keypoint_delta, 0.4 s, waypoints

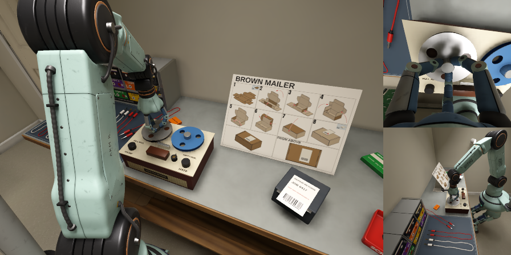R -188 509 613, 0 100 -1, 67 -1 -74, 21, tips 0 -18 146, 18 6 146, -15 13 146. Base. Camera 1454, -6 65 76, 100 8 0

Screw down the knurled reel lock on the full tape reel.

R502500500503500497497500503t500499500i501501500m499500500 B500500500
